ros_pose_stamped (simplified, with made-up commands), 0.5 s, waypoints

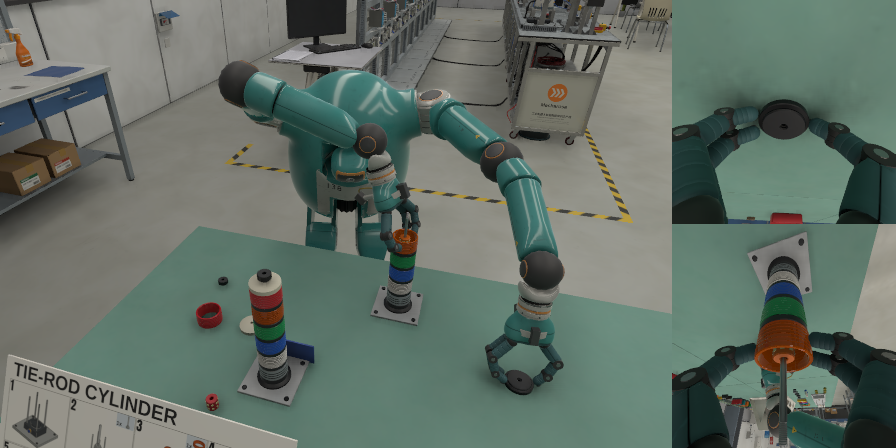R 517 111 188, 23 36 -90, -87 50 -2, 49, tips 0 -35 134, 12 31 132, -12 32 133. L 736 327 10, 27 -5 -96, 16 99 0, 51, tips 0 35 137, 12 -34 136, -12 -33 137. Base. Camera 1316 -42 746, -84 0 -54, 0 100 1
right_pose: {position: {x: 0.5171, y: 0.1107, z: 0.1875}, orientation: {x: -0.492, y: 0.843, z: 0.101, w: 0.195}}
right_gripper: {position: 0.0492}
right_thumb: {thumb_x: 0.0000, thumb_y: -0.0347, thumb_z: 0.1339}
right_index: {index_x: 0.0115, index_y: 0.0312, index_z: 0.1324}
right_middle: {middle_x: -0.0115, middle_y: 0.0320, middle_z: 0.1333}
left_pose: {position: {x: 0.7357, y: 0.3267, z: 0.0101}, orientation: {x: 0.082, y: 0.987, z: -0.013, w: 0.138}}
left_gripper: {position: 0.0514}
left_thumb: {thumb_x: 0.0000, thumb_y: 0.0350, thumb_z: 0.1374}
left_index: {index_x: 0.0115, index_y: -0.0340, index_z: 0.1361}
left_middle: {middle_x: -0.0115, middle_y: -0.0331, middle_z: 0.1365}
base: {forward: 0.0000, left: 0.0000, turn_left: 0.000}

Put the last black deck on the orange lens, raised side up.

right_pose: {position: {x: 0.5175, y: 0.1109, z: 0.1877}, orientation: {x: -0.492, y: 0.843, z: 0.101, w: 0.194}}
right_gripper: {position: 0.0469}
right_thumb: {thumb_x: 0.0000, thumb_y: -0.0342, thumb_z: 0.1344}
right_index: {index_x: 0.0115, index_y: 0.0312, index_z: 0.1329}
right_middle: {middle_x: -0.0115, middle_y: 0.0320, middle_z: 0.1338}
left_pose: {position: {x: 0.7349, y: 0.3269, z: 0.0046}, orientation: {x: 0.082, y: 0.987, z: -0.011, w: 0.137}}
left_gripper: {position: 0.0475}
left_thumb: {thumb_x: 0.0000, thumb_y: 0.0329, thumb_z: 0.1352}
left_index: {index_x: 0.0115, index_y: -0.0310, index_z: 0.1338}
left_middle: {middle_x: -0.0115, middle_y: -0.0309, middle_z: 0.1334}
